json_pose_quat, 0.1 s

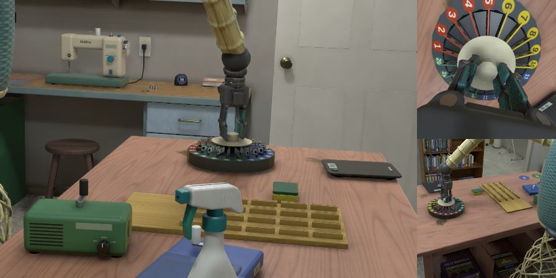R 854 37 859, 0 0 -100, 98 -18 0, 42. Base. Camera -16 -1784 1271, 39 90 -21, 92 -39 4
{"arm": {"position": [0.854, 0.037, 0.859], "rotation": [0.001, -0.767, -0.642, -0.002], "gripper": 0.042}, "base": [0.000, 0.000, 0.000]}

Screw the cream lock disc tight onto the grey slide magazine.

{"arm": {"position": [0.854, 0.038, 0.858], "rotation": [0.000, -0.894, -0.449, -0.002], "gripper": 0.026}}
